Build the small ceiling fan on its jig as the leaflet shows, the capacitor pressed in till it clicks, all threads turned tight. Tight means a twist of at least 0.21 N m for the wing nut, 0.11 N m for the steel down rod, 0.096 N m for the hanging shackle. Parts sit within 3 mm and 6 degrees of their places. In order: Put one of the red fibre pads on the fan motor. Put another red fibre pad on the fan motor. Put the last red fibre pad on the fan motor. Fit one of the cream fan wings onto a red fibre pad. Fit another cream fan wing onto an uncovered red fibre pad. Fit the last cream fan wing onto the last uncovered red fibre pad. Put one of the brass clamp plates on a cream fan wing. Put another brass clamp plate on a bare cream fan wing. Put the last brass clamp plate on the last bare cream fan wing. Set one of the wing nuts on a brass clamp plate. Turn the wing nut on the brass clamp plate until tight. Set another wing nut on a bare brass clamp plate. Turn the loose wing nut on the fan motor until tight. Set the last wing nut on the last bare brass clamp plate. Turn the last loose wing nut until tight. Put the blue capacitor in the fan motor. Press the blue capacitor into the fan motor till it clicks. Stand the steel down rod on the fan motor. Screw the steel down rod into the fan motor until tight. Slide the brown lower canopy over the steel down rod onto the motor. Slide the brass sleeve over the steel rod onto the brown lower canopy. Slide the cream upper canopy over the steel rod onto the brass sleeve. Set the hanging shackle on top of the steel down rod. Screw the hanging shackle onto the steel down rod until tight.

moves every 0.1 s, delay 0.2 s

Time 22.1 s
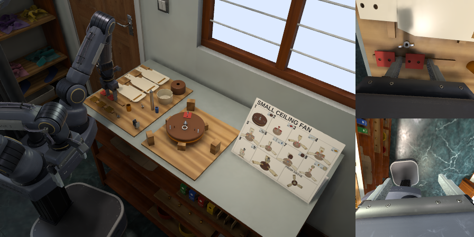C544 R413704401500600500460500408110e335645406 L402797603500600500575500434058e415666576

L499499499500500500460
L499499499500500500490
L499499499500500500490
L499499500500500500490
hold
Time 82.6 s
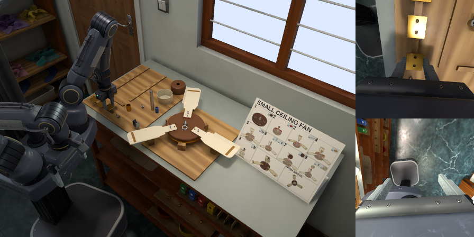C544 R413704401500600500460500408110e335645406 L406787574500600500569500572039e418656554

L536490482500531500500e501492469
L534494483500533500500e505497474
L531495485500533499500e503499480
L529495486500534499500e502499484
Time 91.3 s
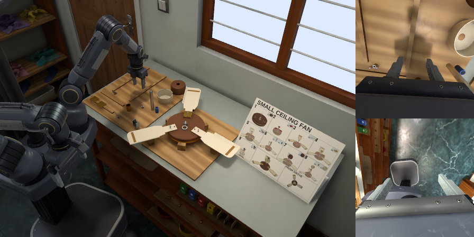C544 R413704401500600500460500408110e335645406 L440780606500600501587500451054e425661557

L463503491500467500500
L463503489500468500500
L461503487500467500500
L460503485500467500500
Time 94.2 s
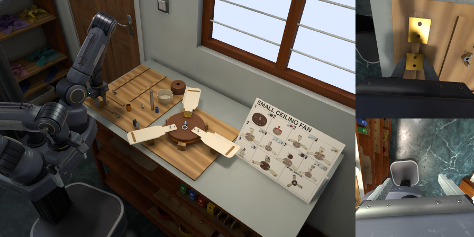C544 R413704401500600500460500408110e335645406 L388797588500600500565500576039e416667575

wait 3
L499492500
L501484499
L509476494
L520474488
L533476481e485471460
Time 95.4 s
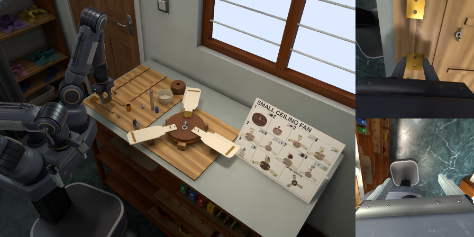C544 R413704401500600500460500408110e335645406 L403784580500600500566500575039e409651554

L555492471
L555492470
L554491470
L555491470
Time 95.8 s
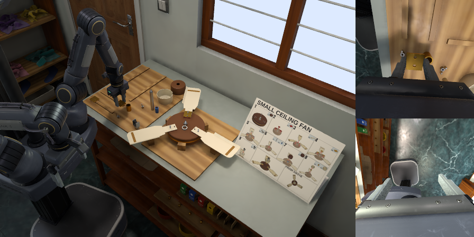C544 R413704401500600500460500408110e335645406 L429780567500600500566500576039e414650540

L554492471
L555492470
L553492471
L554491471
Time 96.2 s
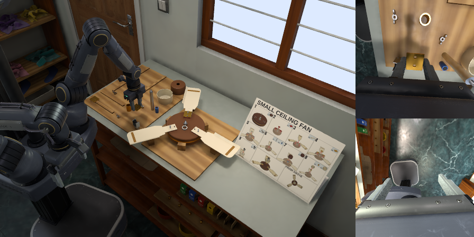C544 R413704401500600500460500408110e335645406 L452777554500600500565500576039e422653523

L554491471
L554492471
L555492471
L554492471
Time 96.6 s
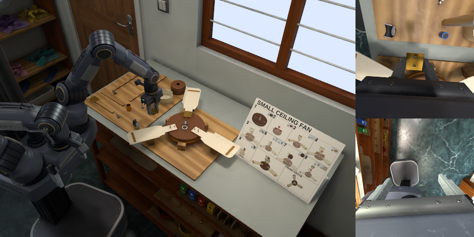C544 R413704401500600500460500408110e335645406 L475773542500600500565500576039e429660511

L555491471
L554492472500500499500
L553492472
L550494473
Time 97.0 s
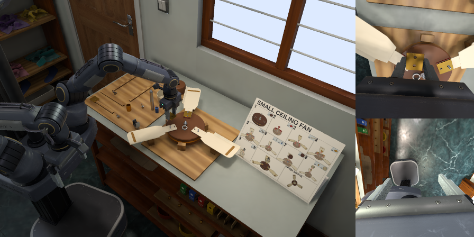C544 R413704401500600500460500408110e334645406 L498770529500600500565500576039e437670504

L545497476
L537503481
L527508486
L516511492
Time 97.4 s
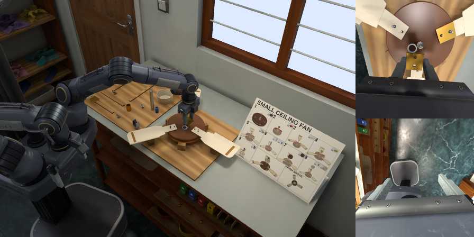C544 R413704401500600500460500408110e334645406 L517770519500600500566500576039e446683502

L506511497
L500508500
hold
hold
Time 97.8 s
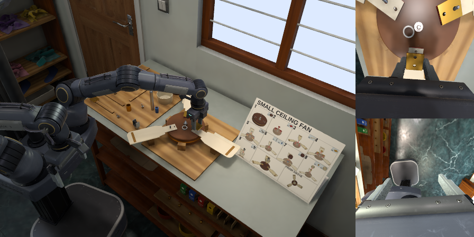C544 R413704401500600500460500408110e334645406 L522774517500600500566500576039e449688503

hold
L500500501
L500502502500500501500
L499504502
L499504502
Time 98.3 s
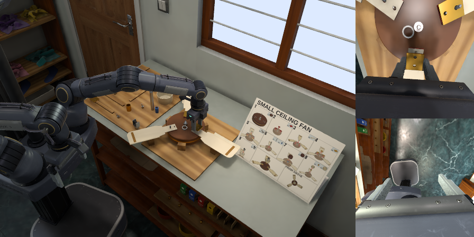C544 R413704401500600500460500408110e334645406 L522775517500600500566500576039e450689503

L499504501
L499505501
L499505500
L499505501
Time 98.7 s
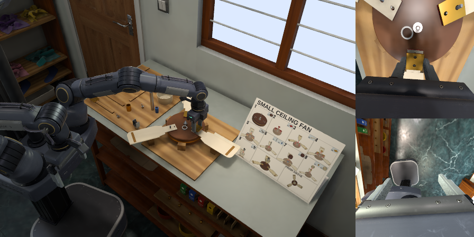C544 R413704401500600500460500408110e334645406 L522777517500600500566501575039e450690503

L499505500
L499505500
L499504500500500500515
hold
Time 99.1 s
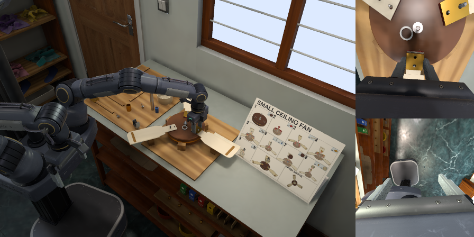C544 R413704401500600500460500408110e334645406 L522780517500600500566500576039e451692503

L499500500
hold
hold
hold
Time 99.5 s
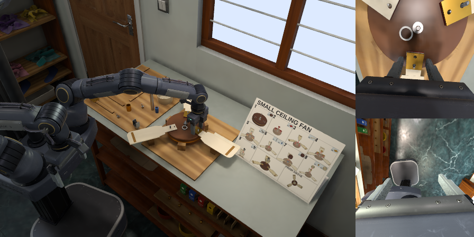C544 R413704401500600500460500408110e334645406 L522781517499600500566501576054e451692503

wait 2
L499491501
L498483503
L495477514
L490477528
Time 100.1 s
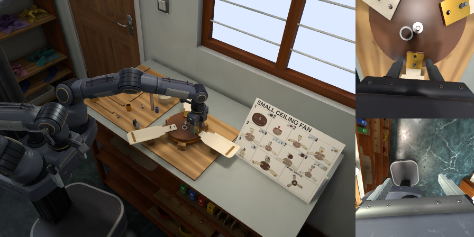C544 R413704401500600500460500408110e334645406 L522776518499600500566501575054e450690503

L485483545
L482492555
L481499561e502492525
L480503560
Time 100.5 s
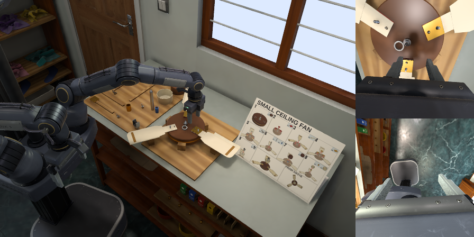C544 R413704401500600500460500408110e334645406 L517771535500600500566500576054e448682511

L479504561
L476504561
L474504559
L470504556
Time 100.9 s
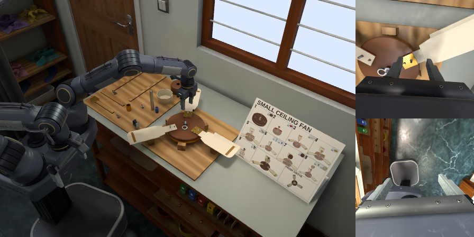C544 R413704401500600500460500408110e334645406 L508773560500600500566501576054e449680522

L466504554500499500500
L462504551
L458504549
L455504544
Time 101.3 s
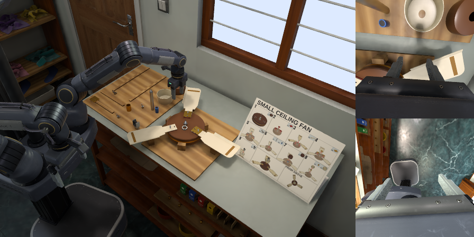C544 R413704401500600500460500408110e334645406 L493775585500600499565501576054e447677535

L450505541e491493523
L447505537
L445505530
L441504525
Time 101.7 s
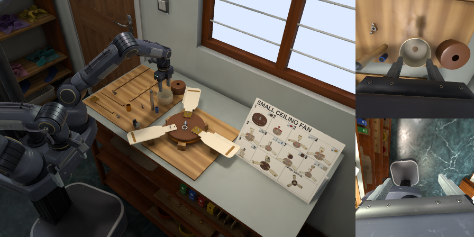C544 R413704401500600500460500408110e335645406 L475777600500600499565501576054e442674545

L439504519
L438504514
L437504508
L435504504
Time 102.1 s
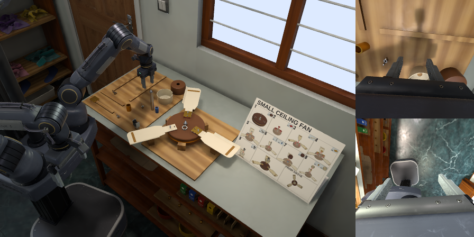C544 R413704401500600500460500408110e335645406 L447780610500600500565500576054e434668554

L434504500
L435504496
L436504491
L438504487
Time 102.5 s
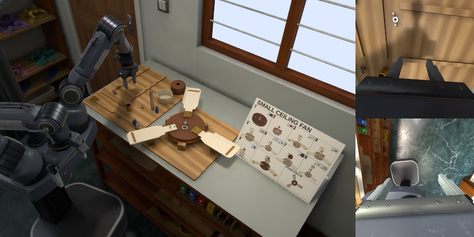C544 R413704401500600500460500408110e335645406 L420782609500600500565500576054e423662561

L437503484
L438503484
L443503485
L450504487
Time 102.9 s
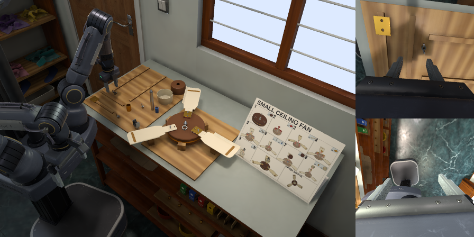C544 R413704401500600500460500408110e335645406 L394783603500600500565500576054e412658566

L459504489
L468504491
L478505494
L487505497
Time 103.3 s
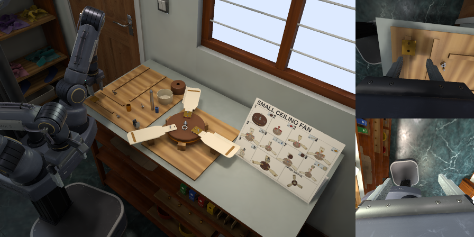C544 R413704401500600500460500408110e335645406 L378785599500600500565500576054e405658572

L494504498
L497501499
hold
hold
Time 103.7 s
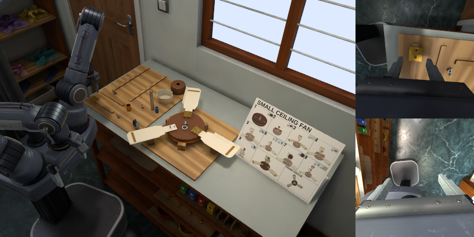C544 R413704401500600500460500408110e335645406 L376787598499600500565500576054e404659574

L500506501
L500512502500501499500
L500518503
L499520502
L499518501e504516515
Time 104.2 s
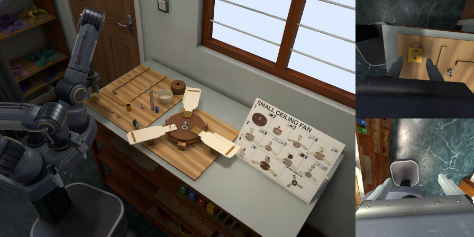C544 R413704401500600500460500408110e335645406 L376790599500600500565500576054e405663579

L500512500500500500460
L500506500500500500460
L499502500500500500460
L499500500500500500460
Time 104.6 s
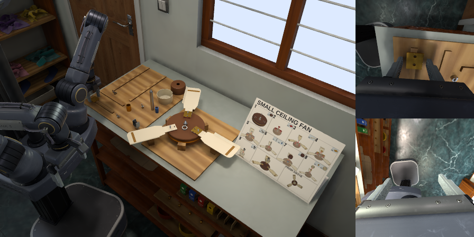C544 R413704401500600500460500408110e335645406 L376797600500600500566500576054e406668583

L500500499500500500490
L500500499500500500490
L500500499500500500490
hold
hold
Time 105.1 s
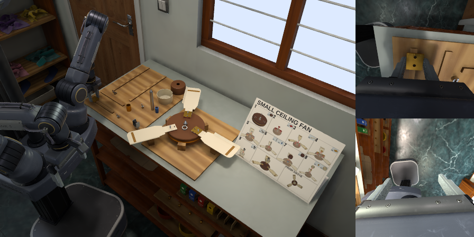C544 R413704401500600500460500408110e335645406 L376797600500600500565500576039e406668583

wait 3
L500493499
L504486498500501500500
L516481493500503499500
L529482488500507500500
L542483482500513500500
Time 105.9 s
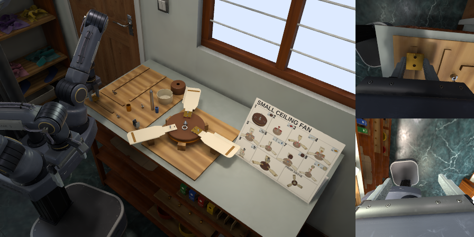C544 R413704401500600500460500408110e335645406 L378793599500600500566500575039e407664578

L551486479500518500500
L554488476500522500500
L556489475500525500500
L555489473500528499500
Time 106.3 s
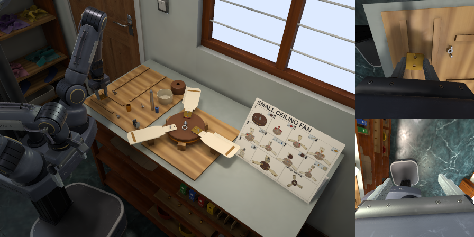C544 R413704401500600500460500408110e335645406 L399786590500600500583501556039e409655563

L555488472500530499500
L553488471500531499500
L554488469500533500500
L552489468500534500500
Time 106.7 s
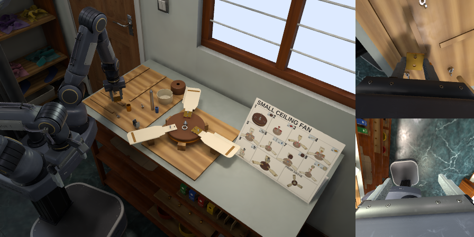C544 R413704401500600500460500408110e335645406 L422782579500600500598500518039e411651551

L549489467500533500500
L550489465499534499500
L549489464499534499500
L548489462500534500500
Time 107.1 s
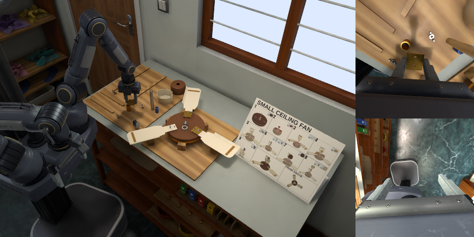C544 R413704401500600500460500408110e335645406 L441778567499600501597501475039e414650542

L547488462500532500500
L546488460500530500500e514505480
L545489459499529499500e515507480
L544489458499527499500e516508481
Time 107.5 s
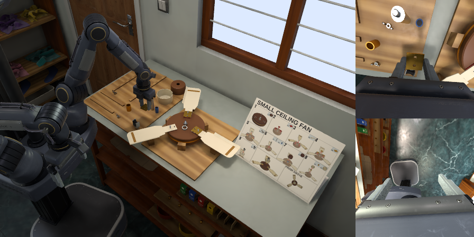C544 R413704401500600500460500408110e335645406 L464773549499600501571501430039e419652534

L543489458500524500500e516510483
L539492461500520500500e517512483
L533497466500515499500
L525503474499510499500
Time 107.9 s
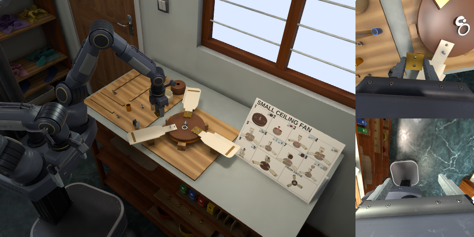C544 R413704401500600500460500408110e335645406 L480769533499600501545501411039e426656526

L518509481500506500500
L509512490
L503512496
L499506500499500499500
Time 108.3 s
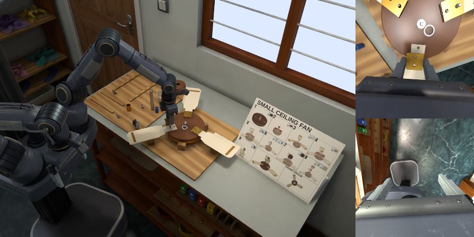C544 R413704401500600500460500408110e334645406 L490772523499600501532501405039e432661521

hold
hold
L499499501
hold
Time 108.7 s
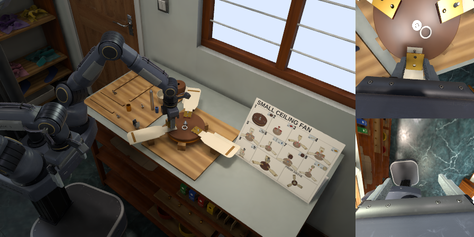C544 R413704401500600500460500408110e334645406 L490774523500600500532500405039e433662521

L500501502
L501503502501499500500
L502504502
L502504502
L500505501
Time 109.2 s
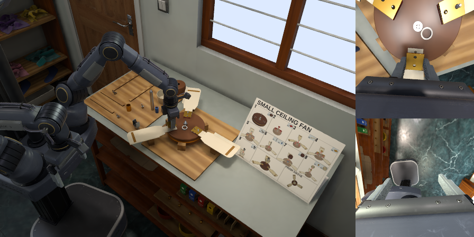C544 R413704401500600500460500408110e334645406 L491776523500600501533501406039e434663521

L499505501
L499505500
L499505500
L499505500
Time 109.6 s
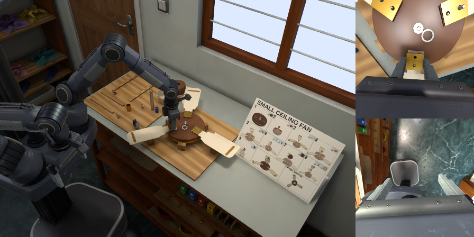C544 R413704401500600500460500408110e334645406 L491778524500600501533501406039e435664521

L499505500
L499504500500500501515
L499502500
hold
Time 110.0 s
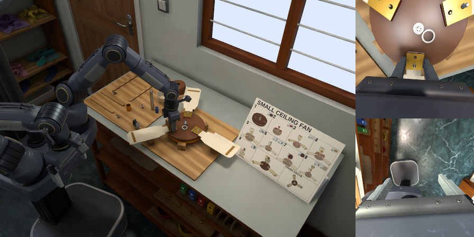C544 R413704401500600500460500408110e334645406 L491780524499600501533501406039e437665521

hold
hold
hold
hold
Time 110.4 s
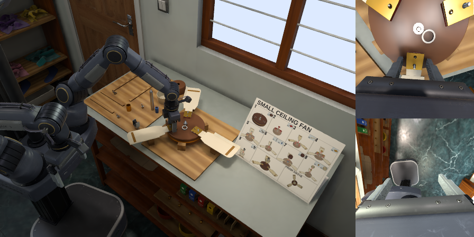C544 R413704401500600500460500408110e334645406 L491780524499600501533501406054e437666520

hold
L499492501
L497484502500500499494
L490476508
L481475516500499500500
L469485529500498500500
